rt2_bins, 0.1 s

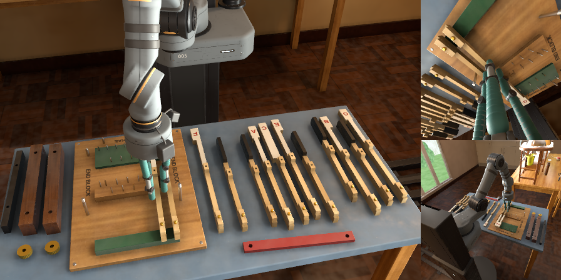R 524 -150 62, 2 0 -100, 1 -100 0, 26. Base. Camera 1219 -151 840, -72 14 -67, 19 98 0

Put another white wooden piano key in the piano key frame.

0 128 128 128 128 128 128 186 128 128 128
